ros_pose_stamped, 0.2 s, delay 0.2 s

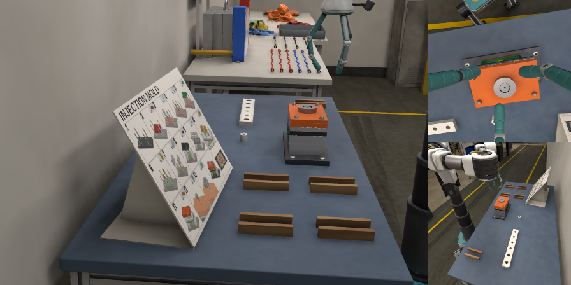R 368 -70 246, 0 0 -100, 90 44 0, 59, tips 0 -36 199, 31 18 199, -31 18 199. Base. Camera 1152 1203 532, -31 -89 -33, -95 32 1
pose: {position: {x: 0.3681, y: -0.0696, z: 0.2464}, orientation: {x: 0.531, y: 0.847, z: -0.001, w: 0.001}}
gripper: {position: 0.0591}
thumb: {thumb_x: 0.0000, thumb_y: -0.0358, thumb_z: 0.1994}
index: {index_x: 0.0310, index_y: 0.0179, index_z: 0.1992}
middle: {middle_x: -0.0315, middle_y: 0.0179, middle_z: 0.1991}
base: {forward: 0.0000, left: 0.0000, turn_left: 0.000}

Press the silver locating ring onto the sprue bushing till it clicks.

finished: true
